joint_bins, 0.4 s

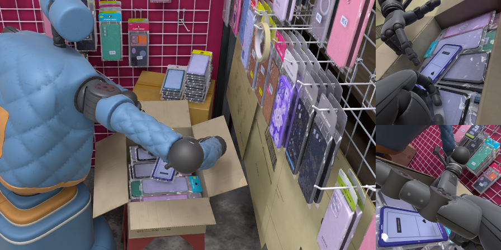R joints 98 91 -110 113 -38 48 80, 418 -336 602, 4 28 -96, 10 95 28, 44, tips 125 10 37, 29 101 125, 6 41 65, -13 37 59. L joints 70 0 -87 100 38 -63 21, 402 -186 555, -1 -2 -100, -22 97 -1, 4, tips 17 -31 107, 25 -60 109, 6 -44 75, -13 -41 67. Torso joints 93. Camera -500 -1155 1684, 61 52 -60, 68 -73 6

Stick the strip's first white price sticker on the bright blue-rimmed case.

128 128 128 128 128 128 128 118 128 128 128 128 128 128 128 128 128 128 128 128 129 126 127 126 129 124 128 3 129 122 125 128 132 126 128 128 126 128 128 126 128
